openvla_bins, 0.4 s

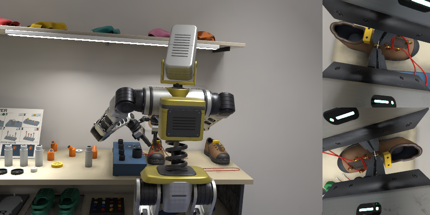R -39 210 1825, -6 95 30, -2 -30 95, 4. L -74 223 1829, 58 77 26, 3 30 -95, 2. Base. Camera 554, 6 -99 -13

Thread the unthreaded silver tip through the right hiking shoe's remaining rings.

128 128 128 128 127 128 44 128 128 128 128 128 128 0 128 128 128
